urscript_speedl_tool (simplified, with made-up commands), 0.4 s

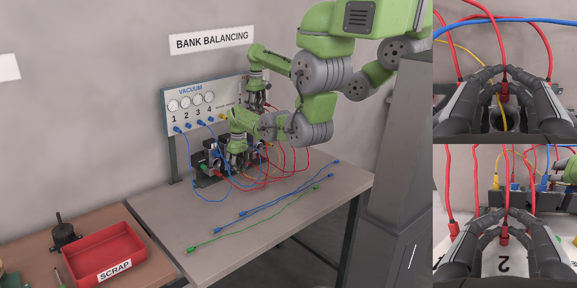R 171 531 1473, 1 100 -1, -76 0 -65, 1, tips 20 -4 146, 18 13 150, -18 11 147, -18 -12 146. L 75 740 1272, 1 100 -1, -82 0 -57, 1, tips 19 8 148, 18 -9 148, -18 -11 146, -18 12 146. Base. Camera 1590, -1 43 90, 100 3 0

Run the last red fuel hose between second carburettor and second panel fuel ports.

right: speedl(in_tool([0.028, 0.000, 0.009, 0.01, 0.05, -0.03]), a=5)
right: rq_move(248)
right: set_thumb([0.000, -0.102, 0.044])
right: set_index([0.000, 0.122, 0.069])
right: set_middle([0.000, 0.115, 0.061])
right: set_ring([0.000, -0.107, 0.060])
left: speedl(in_tool([0.031, 0.000, 0.014, -0.02, 0.04, 0.01]), a=5)
left: rq_move(247)
left: set_thumb([0.000, 0.102, 0.044])
left: set_index([0.000, -0.125, 0.069])
left: set_middle([0.000, -0.109, 0.061])
left: set_ring([0.000, 0.109, 0.061])
set_base([0.003, 0.000, 0.001])
